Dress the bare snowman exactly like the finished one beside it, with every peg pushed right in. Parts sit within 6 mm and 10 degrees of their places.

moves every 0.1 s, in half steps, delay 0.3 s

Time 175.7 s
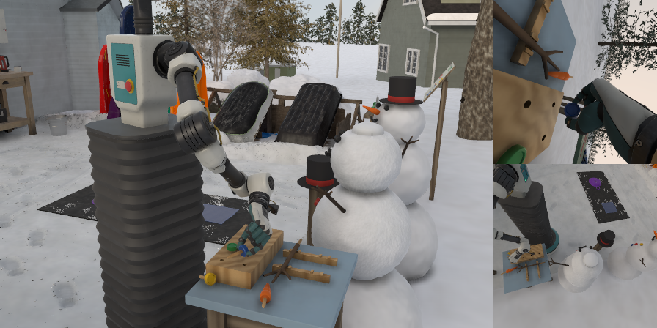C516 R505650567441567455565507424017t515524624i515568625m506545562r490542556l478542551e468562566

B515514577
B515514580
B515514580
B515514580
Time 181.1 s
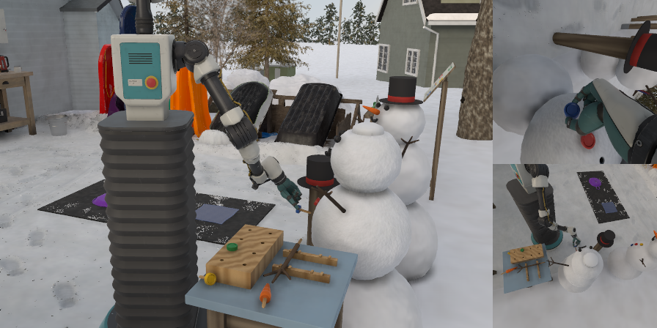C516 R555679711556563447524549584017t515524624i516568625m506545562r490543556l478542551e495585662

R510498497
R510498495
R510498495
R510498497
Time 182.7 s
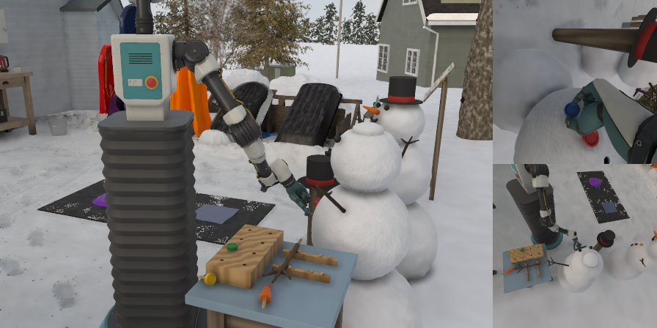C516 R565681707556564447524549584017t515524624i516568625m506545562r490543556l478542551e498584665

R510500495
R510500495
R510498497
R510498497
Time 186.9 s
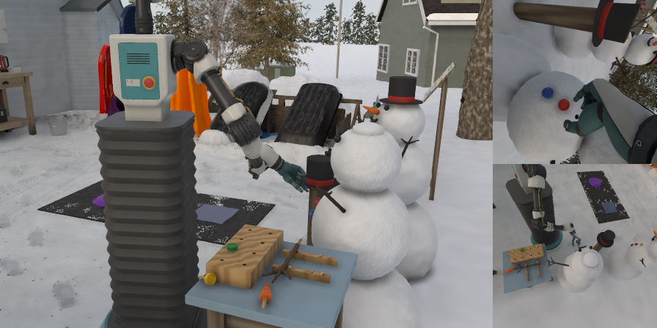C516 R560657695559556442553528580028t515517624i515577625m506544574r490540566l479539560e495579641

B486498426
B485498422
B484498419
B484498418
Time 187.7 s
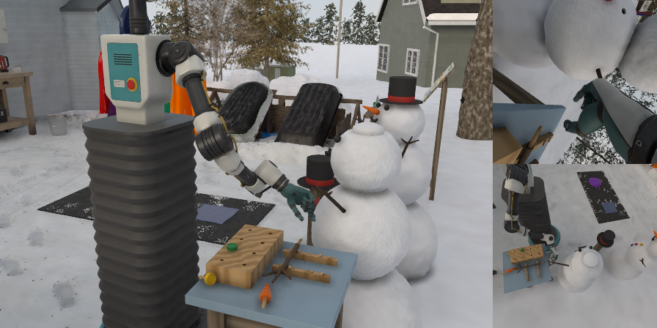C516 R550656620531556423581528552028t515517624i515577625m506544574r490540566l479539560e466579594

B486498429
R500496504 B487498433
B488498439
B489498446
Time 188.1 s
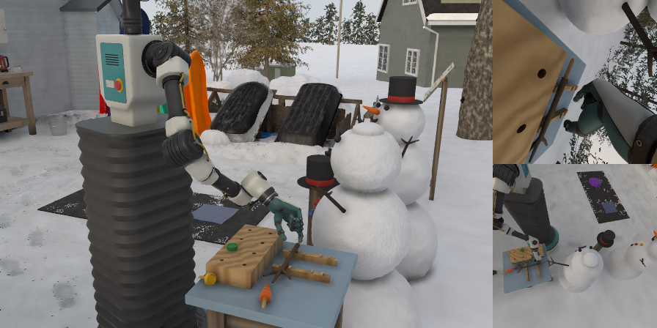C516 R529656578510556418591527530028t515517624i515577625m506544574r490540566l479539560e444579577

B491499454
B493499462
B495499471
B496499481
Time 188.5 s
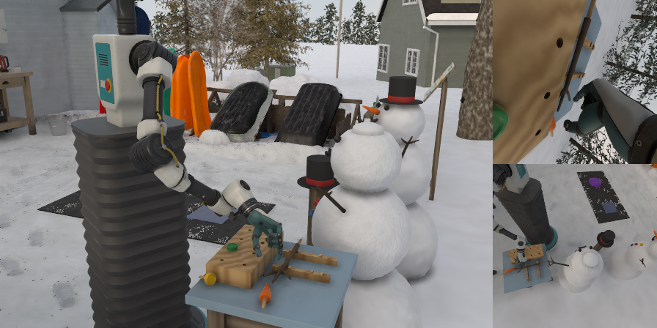C516 R510656555496556417595527514028t515517624i515577625m506544574r490540566l479539560e426579567

B498500492
hold
hold
R520490496502508496500 B500500500
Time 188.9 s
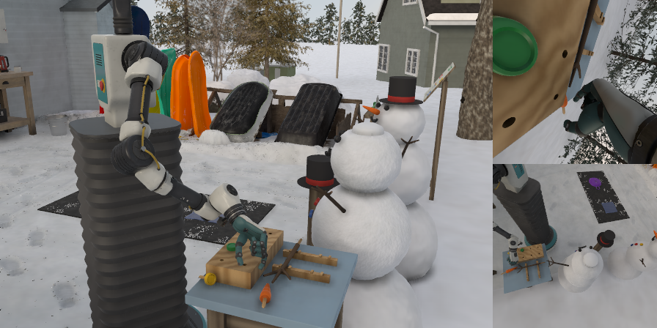C516 R502656547491556418596527508028t515517624i515577625m506544574r490540566l479539560e419579565

R539484487505516494500
R558486479511522493500
R562496475518526494500
R560500477520526494500
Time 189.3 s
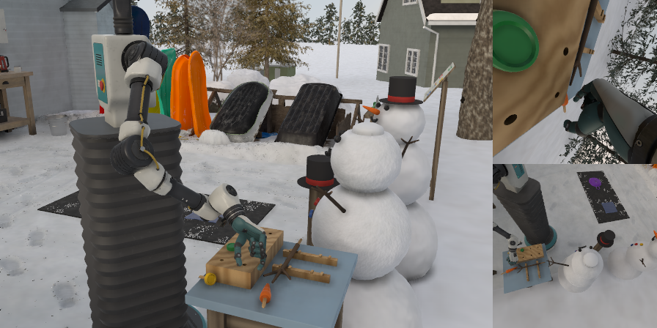C516 R505655546489557419597525504028t515517624i515577625m506544574r490540566l479539560e422579565

R548500480518524496500
R533500487514520497500
R519500492512516499500
R508498497
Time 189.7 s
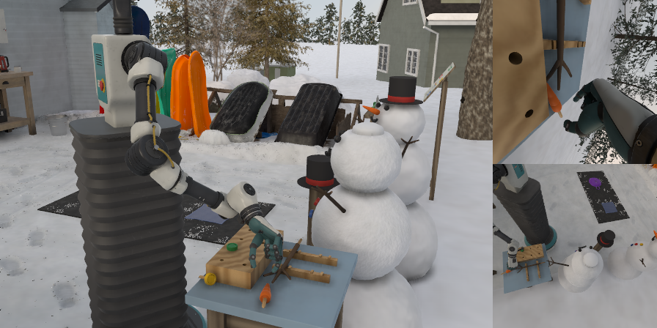C516 R516656541478567429597522491028t515517624i515577625m506544574r490540566l479539560e433580566

R502496500502504500500
hold
R500498502
hold
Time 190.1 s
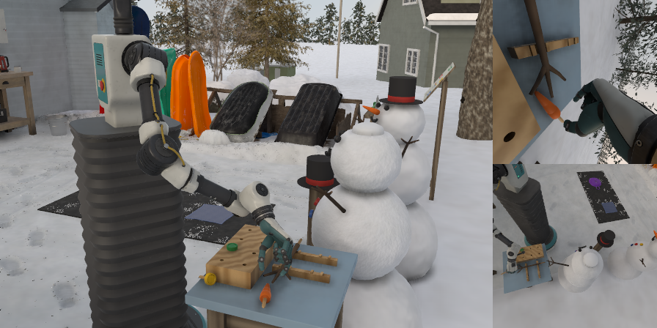C516 R518656540473571435596523485028t515517624i515577625m506544574r490540566l479539560e437579567

hold
R494520495
R487544487
R480560482
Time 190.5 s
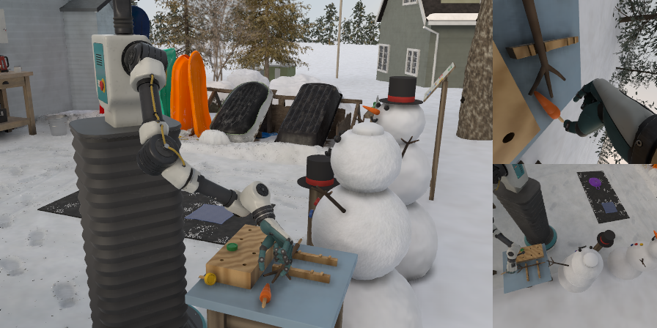C516 R518656540473571435596522484028t515517624i515577625m506544574r490540566l479539560e437580567

R482558481500498500500t500505500i500495500
R485550485
R489536491t500505500i500495500
R494518497t500504500i500495500
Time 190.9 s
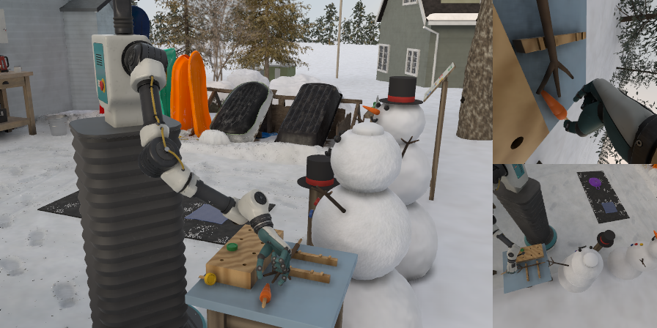C516 R516665537473571435596523484028t515517624i515577625m506544574r490540566l479539560e437584572

R498506498t500504500i500495500
R500500500t500504500i500495500
R498500500t500505500i500495500
Rt499500500i500497500
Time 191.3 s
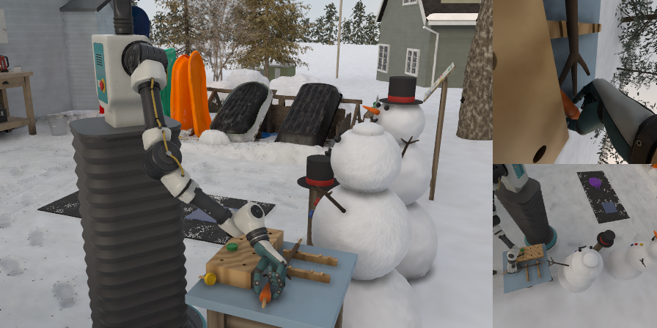C516 R514672535473571435596523485017t516524625i515569625m506544574r490540566l479539560e438586576

Rt500506498i500494498m500500499r500500499
Rt501513496i502488496m500500497r500500497l500500497
Rt502518495i503484495
R500496502t501512497i501490497m500500497r500500497
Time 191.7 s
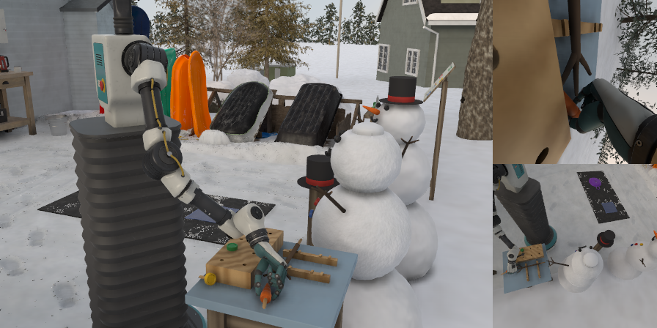C516 R514673535473571434596522485015t515525625i515566626m506544574r490540566l479539560e438586576

R502480502t501508499i501493499m500500497r500500497l501501498
R506454501t501507499i500494499m500500497l501501498
R508434505502498500500m500500497r500500497l501501498
R509432515506492499500i501493498m500500497l500500498
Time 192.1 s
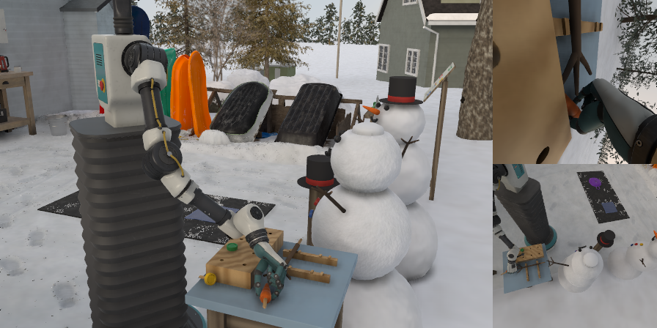C516 R514672535473571435596523485013t515526624i515566625m507544570r490540562l479540556e437586575

R514438541512486497500m500500497r500501497l500500498
R518450575518480496500i501492498m500500497l500500498
R523458600520476496500i501493498m500501498l500501498
R524464610520476496500t501509498i501492498m500501498r499501499
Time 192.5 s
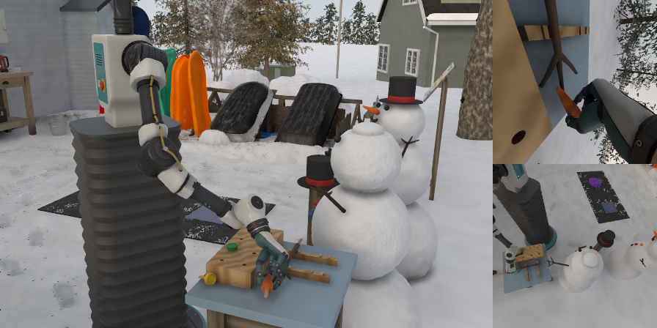C516 R516660538477573436597522490014t515526624i515566625m507544566r490540559l479540554e434578565

R524468614520478496500t501511497i501490497r499501499
R522470615520480496500t501512497i501488497l500501499
R520470615520482496500t501507499i501493499m500500499r500501499
R520470615520482496500
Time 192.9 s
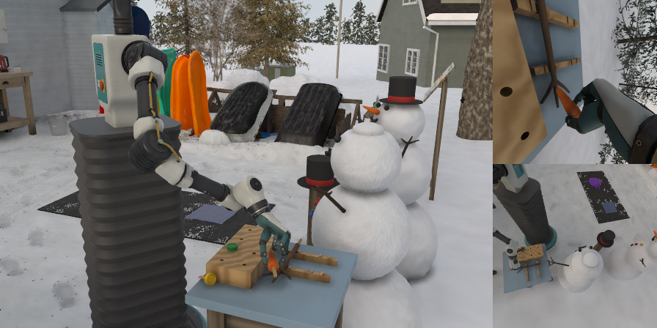C516 R520654555488581443598519507014t515526624i515566625m507545564r490541557l479541552e433575562

R520468617518484496500
R522468617518484496500t500507498i501493498m500500501
R522466615518484496500
R522466615520482496500
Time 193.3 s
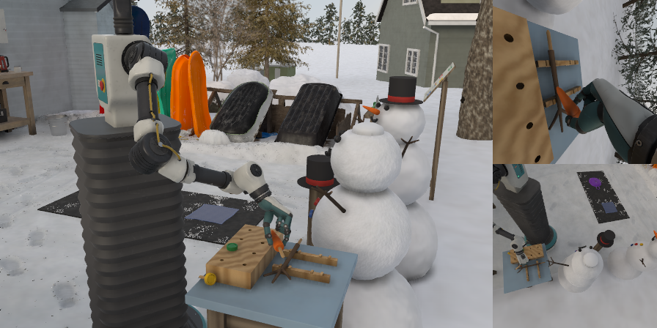C516 R525649577497588452597515521014t516526625i515566626m507545563r490542556l478542551e432580566

R520464613518482496500
R520464613520482496500
R520462611520482496500
R520462611520482494500
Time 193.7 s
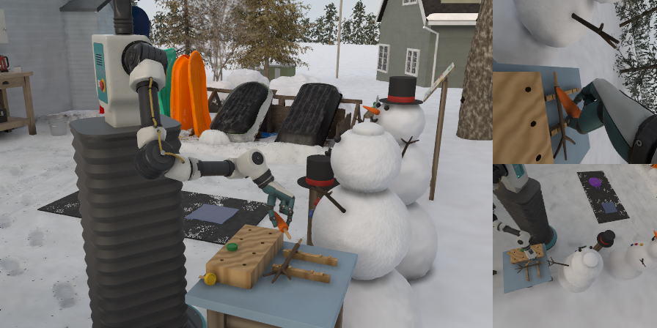C516 R529643600504593463594509533014t515526624i515566625m507545564r490542556l478542551e433588577

R522460613518482494500
R524458610518484494500
R527454608518484494500
R529452606518482494500
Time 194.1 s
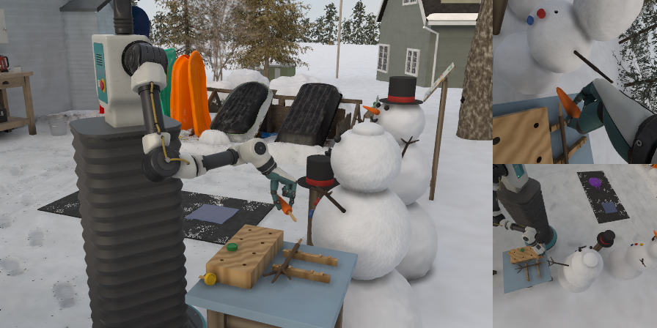C516 R533637622510597476589502545014t515526624i515566625m507545564r490542556l478542551e436594590

R533448604518482494500
R537444599516484495500
R538440595515484493500
R540438593515484493500
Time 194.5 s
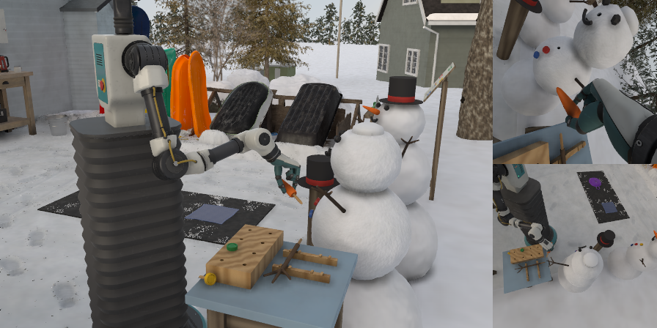C516 R539628643516598489583493555014t515526624i515566625m507545564r490542556l478542551e442598605

R542436591513484491500
R544434591513484491500
R542434591513484489500
R542434589513484489500
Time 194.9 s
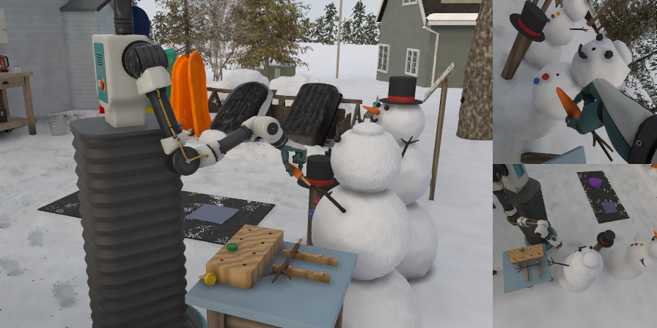C516 R549616664522598502576482563014t515526624i515566625m507545564r490542556l478542551e450597620

R542434591513484489500
R542438593513484487500
R540446593513484485500
R536458591513484483500t501508498i501492498
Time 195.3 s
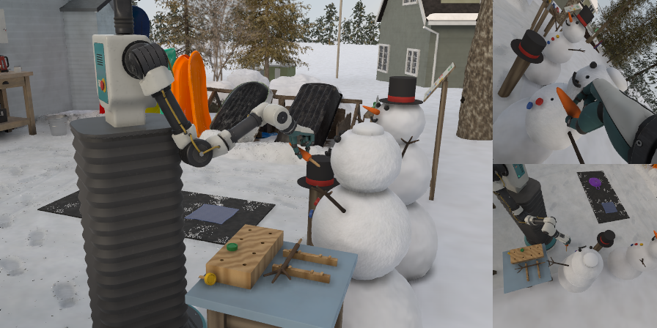C516 R557605679527596511568473568014t515526624i515566625m507545564r490542556l478542551e460592633

R533470579513486483500t501510498i501491498
R529486562511486485500t501511497i502489497m500500499
R520494540509490489500t501513497i502487497
Rt501515496i502486496
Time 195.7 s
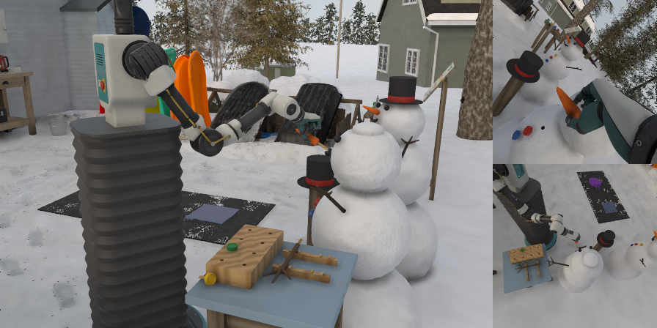C516 R566596699535591523556460573014t515526624i515566625m507545564r490542556l478542551e466586644

R501496506t501513497i501487496r500501499
Rt501507499i501493498
R496496500500500498500t501506499i501494499
hold
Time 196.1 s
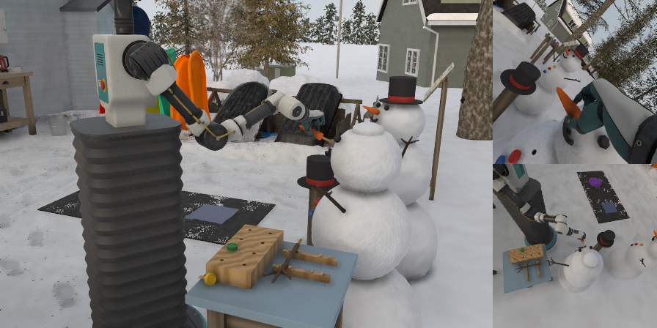C516 R569595705538588528551454573013t515526624i515566625m507545563r490543556l478542551e468584646

Rm500500501r500500501
hold
hold
hold
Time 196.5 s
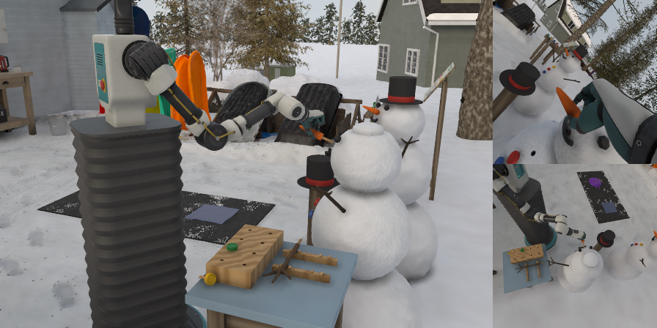C516 R569595705539588528550454573014t516526624i515566625m507545563r490543556l478542551e468584646

R494496499
hold
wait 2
R498498500
R500500500
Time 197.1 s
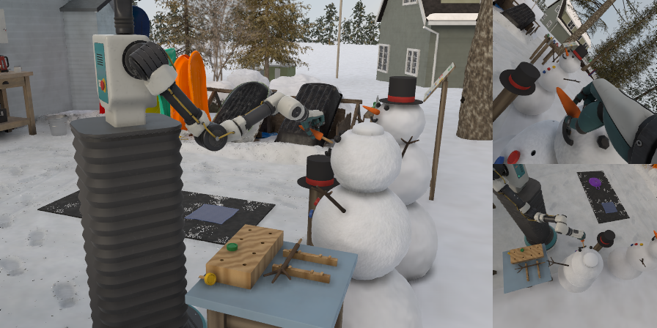C516 R569595704539588528550454573014t516526624i515566625m507545563r490543557l478542551e468584645

R504502498500502502500
R506502497
R508500495
R508500497
R510500495
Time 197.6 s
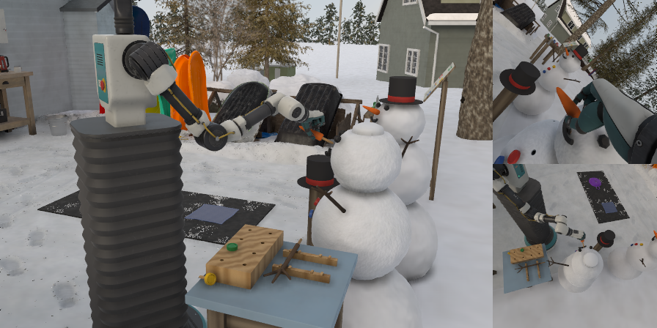C516 R569596704538588528551455573014t516526624i515566625m507545563r490543557l478542551e468584645

R510500497
R508500495
R508502497
R508502495
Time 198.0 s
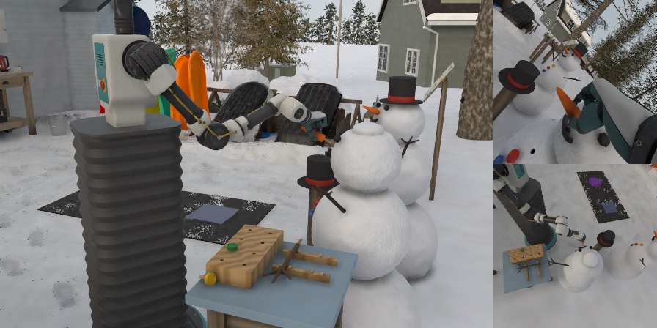C516 R572597703538588528551455573014t516526624i515566625m507545563r490543557l478542551e470583645

R508500497
R508502495
R508502497
R508500497
